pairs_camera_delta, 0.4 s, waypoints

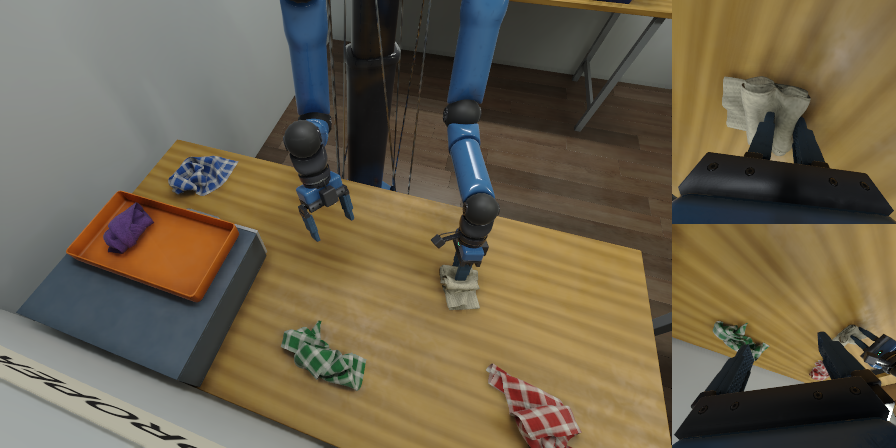R -9 1 799, 26 78 57, 81 -50 31, 90. L 344 131 921, 3 74 67, 5 -67 74, 28. Base. Camera 885, -4 -54 -84

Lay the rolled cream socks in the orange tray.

R: position x=+0 y=+0 z=+0 | L: position x=+0 y=+5 z=-1 rotation rx=+0.6 ry=-0.1 rz=+0.1 grip=-9 | base forward=+0 left=+0 turn_left=+0.0
